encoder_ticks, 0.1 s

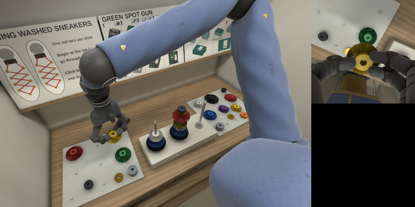R joints 140 16 -108 116 -65 41 -89, 562 69 1023, 1 0 -100, 19 -98 0, 22, tips 0 -24 158, 15 21 160, -15 20 160. Torso joints 447. Base. Camera 152 131 1542, 61 -41 -68, -57 -82 -2
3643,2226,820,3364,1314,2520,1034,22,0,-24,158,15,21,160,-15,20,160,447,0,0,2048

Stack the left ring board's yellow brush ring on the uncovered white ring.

3675,2278,816,3398,1292,2550,1007,7,0,-19,156,15,16,157,-15,17,159,447,0,0,2048
